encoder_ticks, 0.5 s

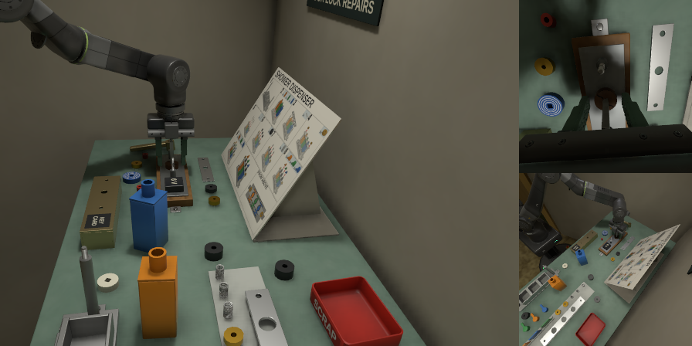R joints -39 53 58 0 70 -51, 594 347 44, 0 0 -100, 100 -1 0, 47. Torso joints 409. Camera 551 -613 498, 25 86 -45, 97 -24 8
1607,2646,2705,2050,2841,1471,47,409

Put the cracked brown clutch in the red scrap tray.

1607,2650,2703,2049,2840,1473,0,409
